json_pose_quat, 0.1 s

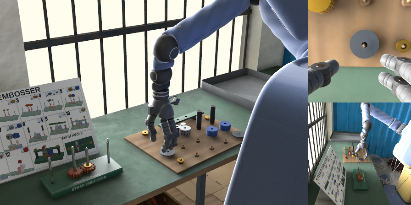R 625 -67 892, 0 1 -100, -100 9 0, 63, tips 0 -43 177, 15 42 178, -15 42 178. Camera -290 751 1581, 70 -60 -40, -65 -76 0
{"arm": {"position": [0.625, -0.067, 0.892], "rotation": [0.002, -0.674, 0.739, 0.002], "gripper": 0.063, "thumb": [0.000, -0.043, 0.177], "index": [0.015, 0.042, 0.178], "middle": [-0.015, 0.042, 0.178]}}

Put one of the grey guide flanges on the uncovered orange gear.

{"arm": {"position": [0.618, -0.093, 0.885], "rotation": [-0.002, -0.671, 0.741, 0.003], "thumb": [0.000, -0.044, 0.177]}}
